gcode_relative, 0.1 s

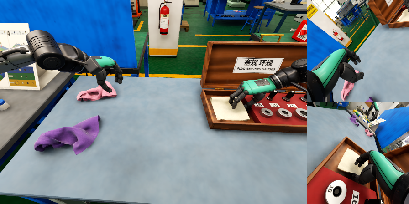R 571 -323 32, 0 22 -98, 2 98 22, 30, tips 15 24 124, 24 69 126, 6 69 125, -10 40 66, -21 39 59. L 527 178 154, 16 -7 -98, -89 41 -18, 34, tips 15 -22 124, 24 -71 125, 6 -72 125, -10 -40 66, -21 -39 59. Base. Head 4 36. Camera 149 6 444, 72 6 -70, 7 -100 -1

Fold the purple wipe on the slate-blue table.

T1 G91 G1 X0.0 Y0.0 Z2.0 A0.0 B0.0 C0.0 S30.2
T2 G91 G1 X0.0 Y0.0 Z0.0 A0.0 B0.0 C0.0 S34.5
